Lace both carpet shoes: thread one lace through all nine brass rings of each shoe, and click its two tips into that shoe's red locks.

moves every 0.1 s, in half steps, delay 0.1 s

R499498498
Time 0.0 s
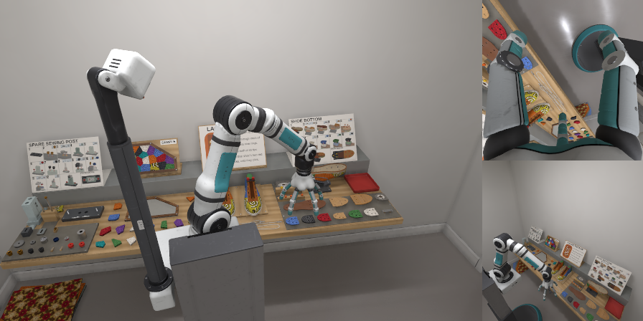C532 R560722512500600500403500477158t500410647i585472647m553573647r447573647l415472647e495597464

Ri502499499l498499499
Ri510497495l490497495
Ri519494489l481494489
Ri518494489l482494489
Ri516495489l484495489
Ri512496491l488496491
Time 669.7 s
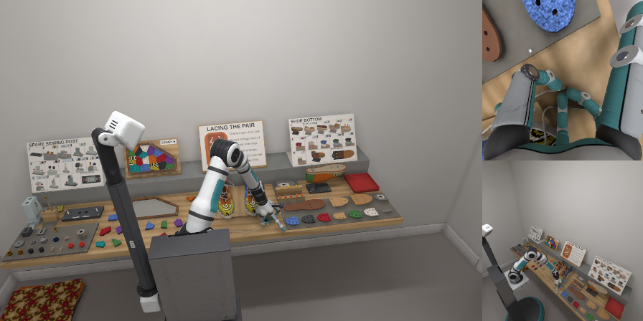C532 R531804573530595508408531475013t500485632i612464630m508511632r491511631l389464631e481661518

R499498498i502499498r499504503
R495490497501504502500
R486482493503510503500r499503503l499500499
R471482487507524505500i501500499
R453484481510540510500r501498499
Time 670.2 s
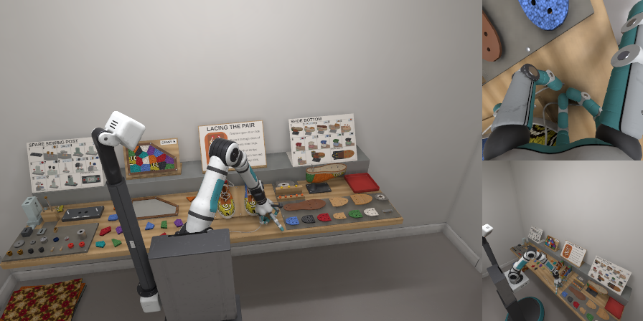C532 R528801572529595508406530484015t500485632i613463629m508511632r490515634l388464630e479659516

R433486472514556514500r501497498
R419486468515568518500l498499498
R408486467515578521500
R402486467515584521500
R398486468514586523500
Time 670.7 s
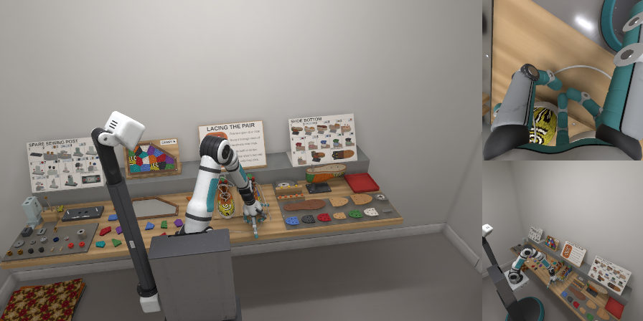C532 R506798564518598506413513548013t500485632i613463629m508511632r491512633l387463629e470651509

R398488470509584524500
R397490473505586522500
R399492475504586517500
R401494475501582514500
R407496476499578511500
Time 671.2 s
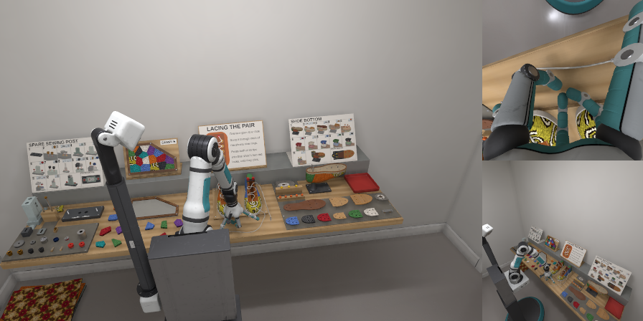C532 R478796557506600504473498596013t500485632i613463629m508511632r491512633l387463629e460647503

R424498480498566510500
R440500484498552507500
R460510489498534504500
R476520494498520504500
R490528498500510503500
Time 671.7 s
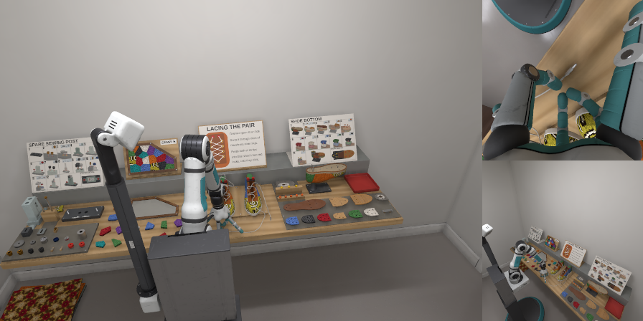C532 R464797553502600500514499599013t500485632i613463629m508511632r491512633l387463629e455646502

R497526500
R500516497
R502504499
hold
hold
hold
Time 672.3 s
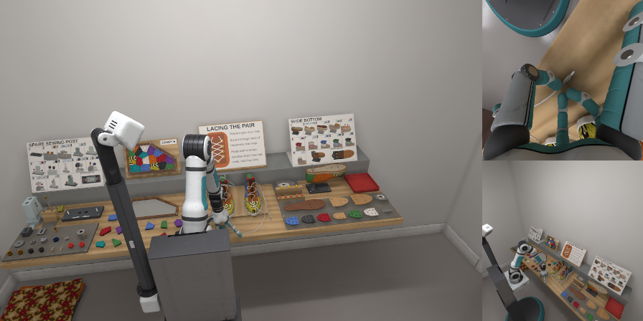C532 R463802553501600500517499599013t500485632i613463629m508511632r491512633l387463629e456648508

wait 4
R499508498500498503500
R496516498498496504500
R499518498
R500514500
R500508497
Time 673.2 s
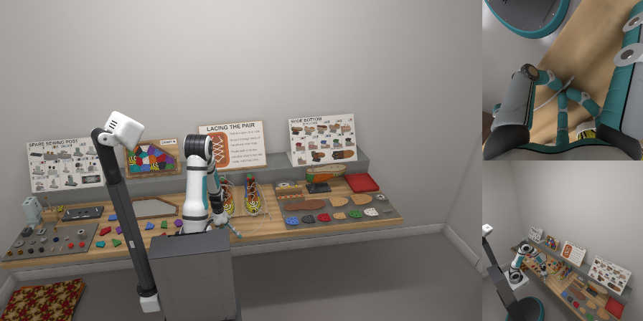C532 R463805554500600499515501599013t500485632i613463629m508511632r491512632l387463629e457650511

R500502497
Rt500500501m500501501r500500501
Rt500501501m499500501
Rt500504501m498497501r502497501
Rt500504501m497497501
Rt500505500m497496500r503496500
Rt500505500m497496500r503496500
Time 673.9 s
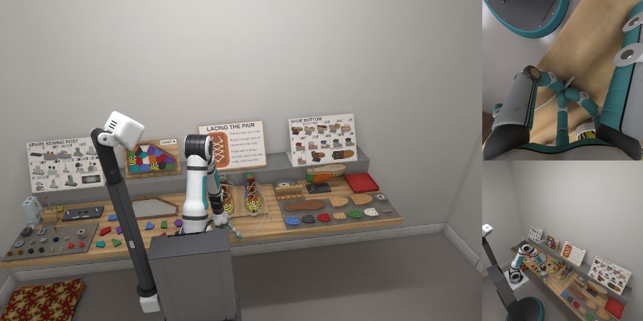C532 R463805554500600500515500599006t500489633i613463629m506509633r493509632l387463629e457650511

Rt500503500m497496501
Rt500499500m500501500r504496501
Rr505495501
Rr505495501
Rr505495500
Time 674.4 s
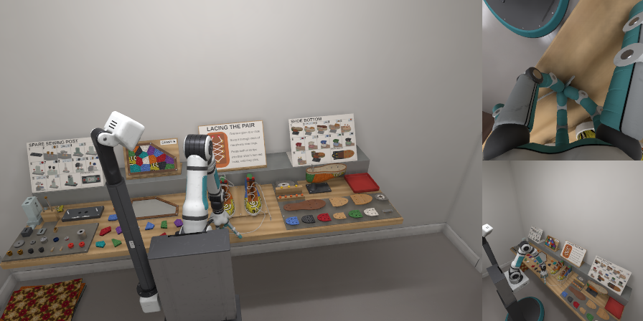C532 R463805554500600500515500599002t500490633i613463629m508507633r495504633l387463629e457650511

hold
Rt500502498i499500501m497499498r502501499l501500501
Rt500505497i496501503m496497497r503499498l502501502
Rt500505496i494502505r503499497l506502506
R501502494i494502505l507503506
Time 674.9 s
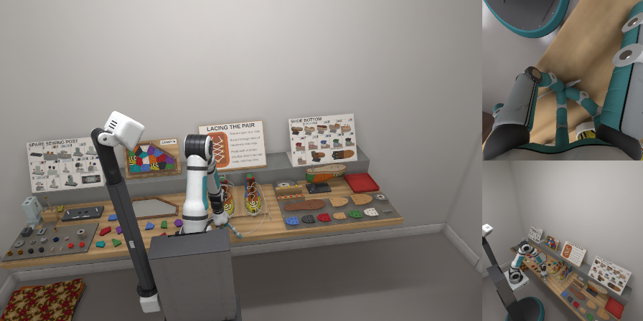C532 R463805554500600500515500599001t500490633i611464631m507508633r496503633l388463630e457650511

R501494494i494502505l507503506
R499484496i494502505l506502505
R500476497i494502505l503501502
R502474499i494502504l502500501
R502474499i494502504
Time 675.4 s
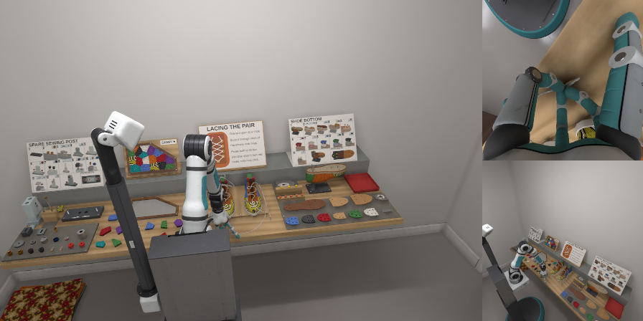C532 R462802553500600500515500599001t500490633i602467638m507508633r496503633l399468640e456648507

R502478499i494502504l503501502
R502486499i494502504l504501503
hold
Ri498501501l501501501
Rl498500498
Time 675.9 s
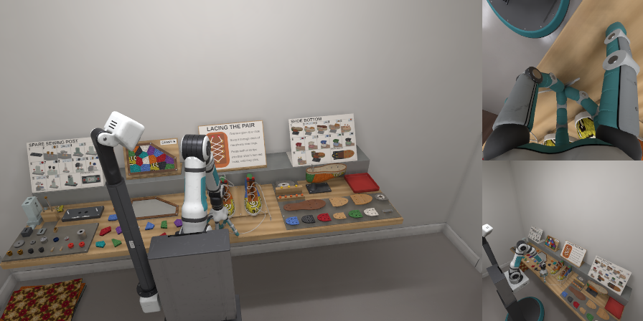C532 R463798553500600499515501599001t500490633i593470644m507508633r496503633l403468642e456647504

R502498499
R503488500501504502500i499500500
R507478505501512502500i498500501
R513474510500526503500
R522476518499540506500i498501501
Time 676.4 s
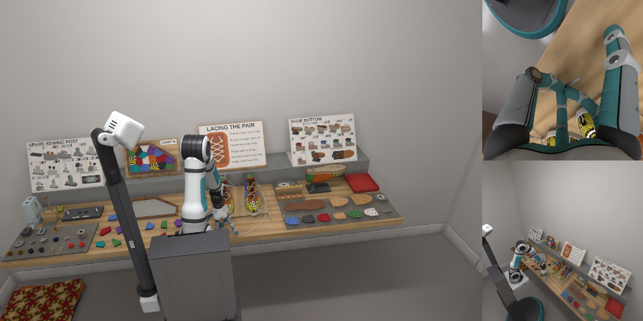C532 R464794555498600500525500597001t500490633i592470644m507508633r496503633l405470643e456646502

R530472527499554508500t500503498i500500499m497498498r503499499l494498496
R537468532498568510500i501500499l493497495
R542464535498578510500t500504497m497497497r503498498
R545462538496584511500i500500501l496499497
R549456540495586512500i498500501l497499498
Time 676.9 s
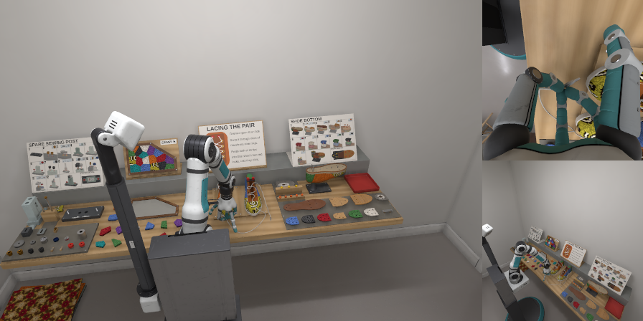C532 R473786564490599502578507562001t500490633i593470644m507508633r496503633l402468641e460645500

R555452538493586511500i497501501
R561446536492586509500i499500500l498499498
R564444533490584510500i499501500
R564442533490582510500
R561448533489578509500
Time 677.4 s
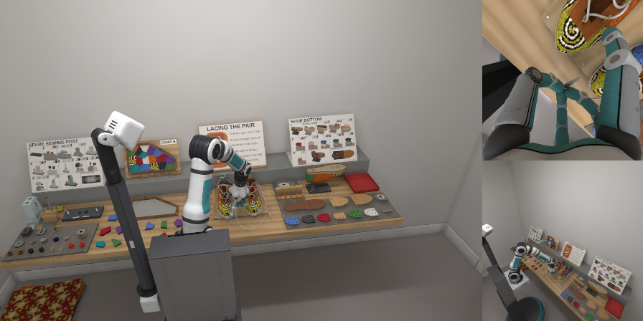C532 R489772574482598505597519487001t500490633i589471645m507508633r496503633l404469643e465646499

R552462535488574507500
R544480541482572507500l496499497
R536500553478570508500
R531518563475568508500
R525530565473562505500
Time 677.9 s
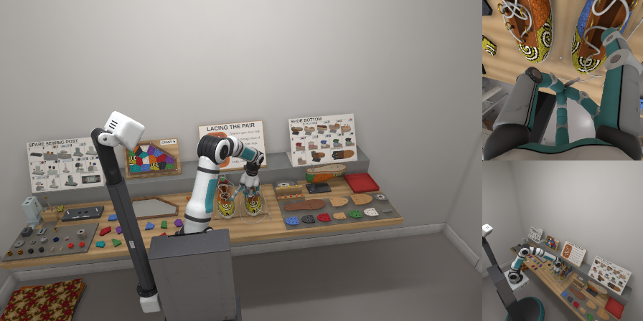C532 R500767585478598502571518432001t500490633i589471645m507508633r496503633l405469643e471650506

R519534560474554503500r503498498
R511534548483536501500
R506528532493518501500
R504522520500508500500
R501518514t500503498i502499499m497498498l494498496
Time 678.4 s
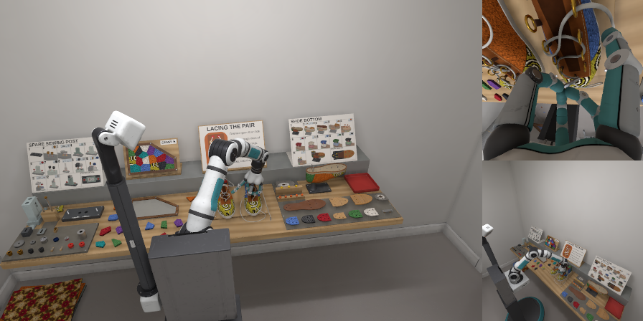C532 R504777598475597494542506409001t500490633i589471645m507508633r496503633l405469643e479665524

Rt500502498i506498497r502499499l492497494
R498502501i508497496m498499498l491497494
Ri508497496l492497494
R500498497i506498497l493498495
Ri504499498
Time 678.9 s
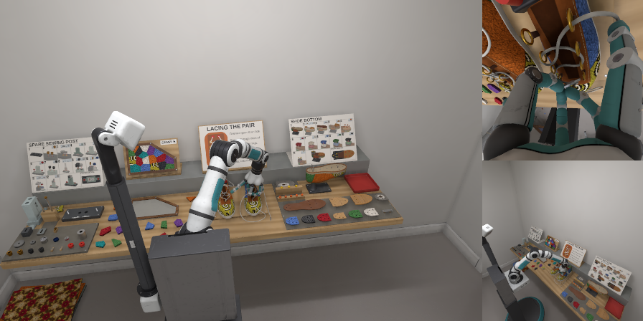C532 R504778600475597495542506409001t500490633i599468640m508508633r496503633l398467638e479666525

Ri502499498l496499497
hold
hold
Rt500503498
Ri500500501m497498498
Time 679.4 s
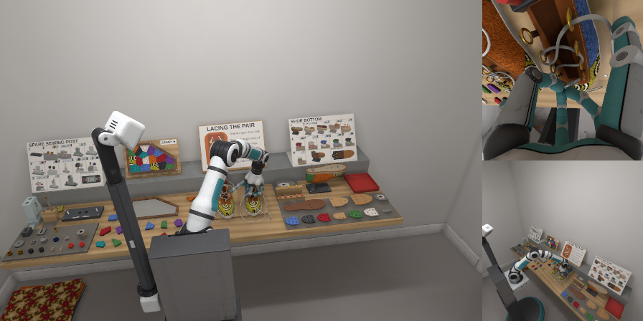C532 R504778600475597495542506409001t500490633i600467638m508508633r496503633l394466636e479666525

hold
R497498497i498501501l501500500
Ri499500500
hold
Ri500500501l504502503
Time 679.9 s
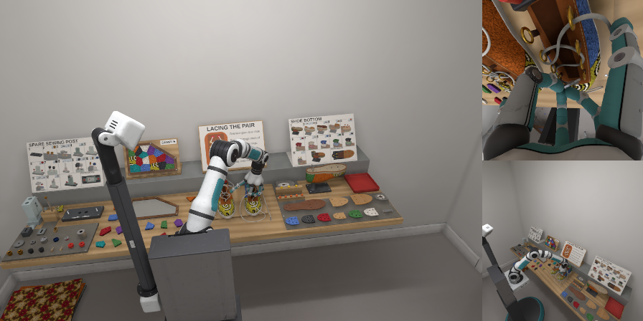C532 R504778599475597495542506409001t500490633i600467639m507508633r496503633l396466636e479665524

Ri499500501l505502504
R502498499500498503500
R502498499499496506500i502500498l503501502
R503498497498494507500i501500499
R503498497498494507500
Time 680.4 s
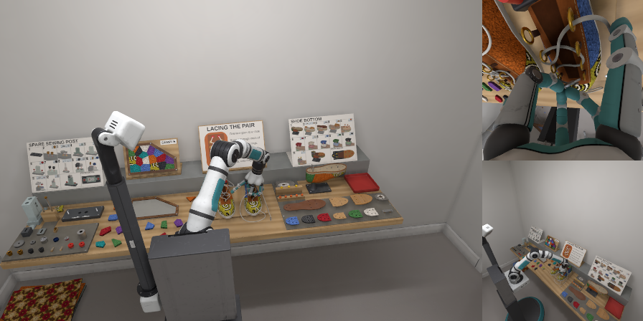C532 R504778599472596494544507410001t500490633i600467639m507508633r496503633l401468640e480667525

R504502499i499500501
R506504501500502500500
R507502502500504497500
R507502502501504494500
hold
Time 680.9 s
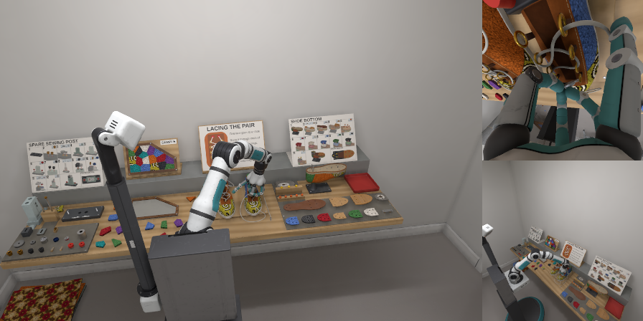C532 R506779600471596493543507410001t500490633i599467640m507508633r496503633l401468640e482668526

Ri500500499
hold
Ri500501500
hold
hold
R500498500499504496500
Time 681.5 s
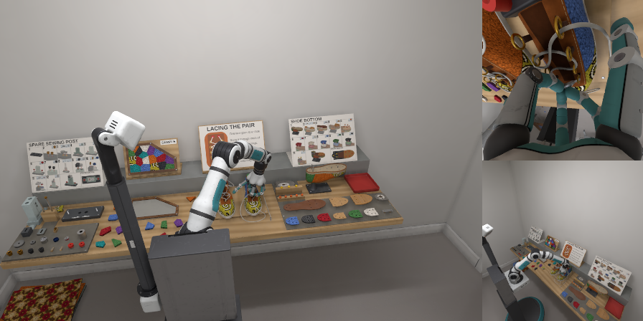C532 R506779600473596494543506410001t500490633i599468640m507508633r496503633l401468640e481668526

R500500500499508493500
R498502501501508492500i500499500
R500502500502508490500
R502500499500508490500
R503500500500508490500
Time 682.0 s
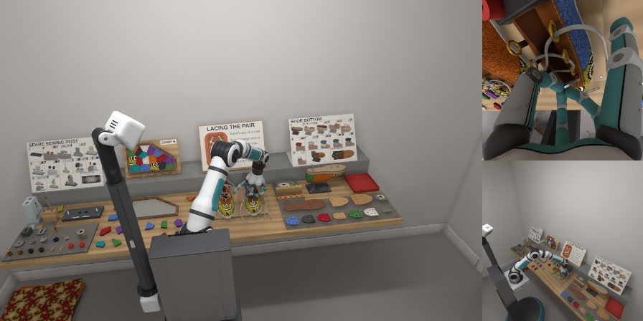C532 R507780601480598495537503407001t500490633i599468640m507508633r496503633l401468640e479667526

R501502502500508490500
R501502502500510490500
R500500500500510490500
R503500500500508490500
R503500500498508491500
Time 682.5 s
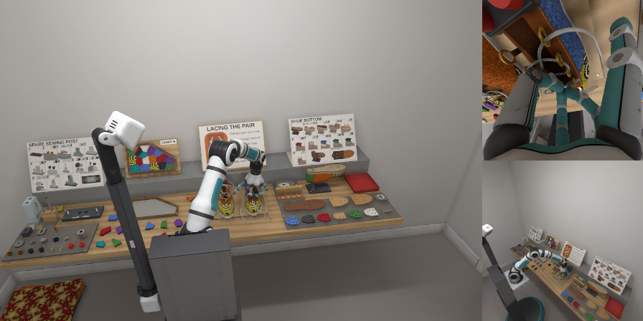C532 R507781602487599496530500404001t500490633i599467640m507508633r496503633l401468640e478666526

R503500500497508490500
R503500500498508488500
R503500500500508490500
R504500499498510491500
R504500499498508491500
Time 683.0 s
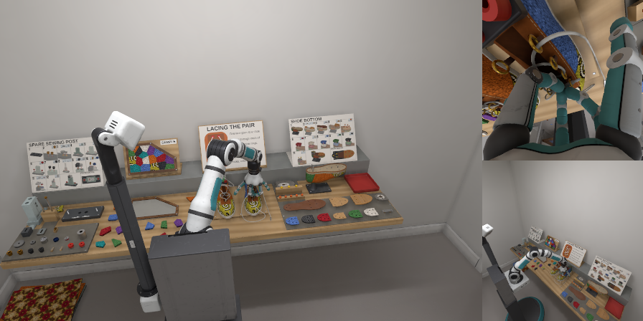C532 R509782602497600494521495402001t500490633i599467640m507508633r496503633l401468640e476665526

hold
R502498499500502497500
Ri501500499m497498499l499499499
R499498498500500500500l498499499
Rt500502498i502500499
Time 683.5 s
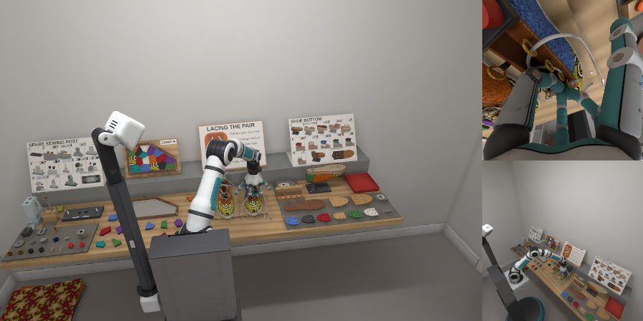C532 R509782602499600494518494402001t500490633i599468640m507509633r496503633l401468640e475665526

Rl499500499
Rl499500499
Rl498500498
Rt500501499i503499498m499499498r501502499l495499497
Rt500498500i508497494m500502499r498506500l492497494
